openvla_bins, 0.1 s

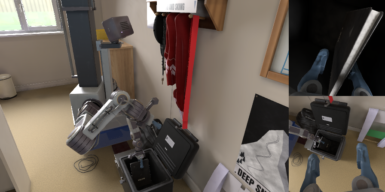R 31 127 860, 40 43 81, 81 25 -53, 72. L -28 547 1457, 15 98 9, -36 -3 93, 32. Base. Camera 1349, -1 -90 -43

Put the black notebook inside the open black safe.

128 128 128 128 128 128 255 128 128 128 128 128 128 114 128 128 128
